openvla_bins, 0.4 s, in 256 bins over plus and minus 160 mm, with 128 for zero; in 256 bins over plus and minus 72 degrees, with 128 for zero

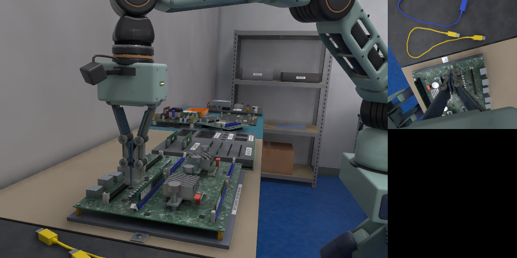R -101 74 486, -4 98 21, -97 -9 22, 0. Base. Camera 252, 3 -98 -21

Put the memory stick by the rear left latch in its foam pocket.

140 122 178 128 129 128 29 128 128 128
